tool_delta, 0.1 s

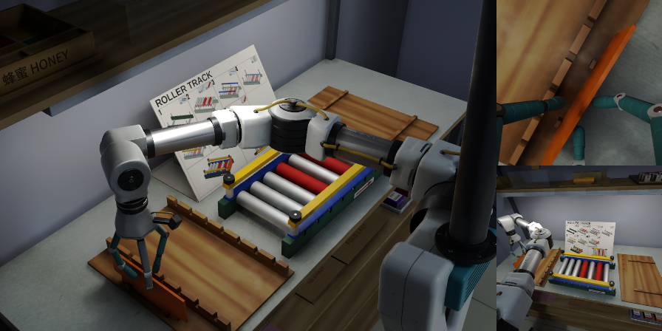R -227 909 799, 0 100 0, -64 0 -77, 38, tips 0 -25 199, 22 13 200, -22 13 200. Base. Camera 1815, -1 61 79, 100 1 0

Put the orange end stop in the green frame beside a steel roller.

R500500500500500500497t500502501i497498500m503499500 B500500500
